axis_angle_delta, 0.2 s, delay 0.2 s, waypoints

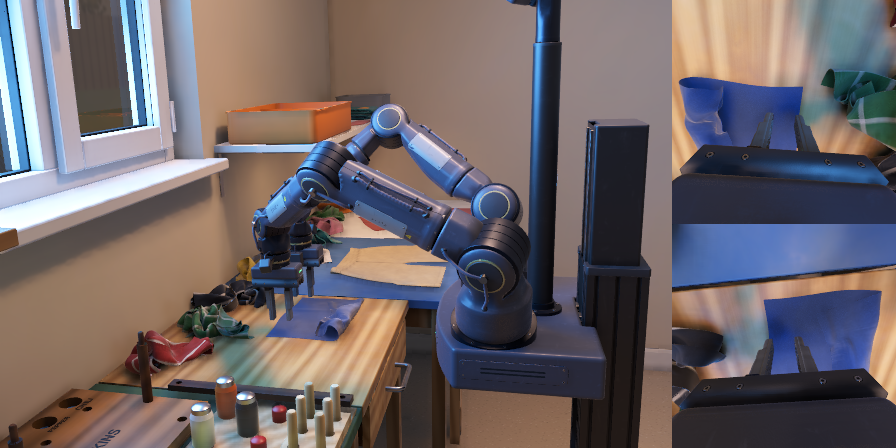R 543 -187 800, -3 0 -100, -100 1 3, 30. L 547 -22 800, -4 0 -100, 100 0 -4, 30. Base. Camera 44 1354 1353, 25 -94 -23, -97 -25 -4

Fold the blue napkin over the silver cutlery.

right position: 0.1 0.0 -0.9; rotation: -0.07 -1.00 0.00 1.7
left position: 0.2 0.0 -0.9; rotation: 0.05 -1.00 0.00 2.1
base: 0.0 0.0 0.0
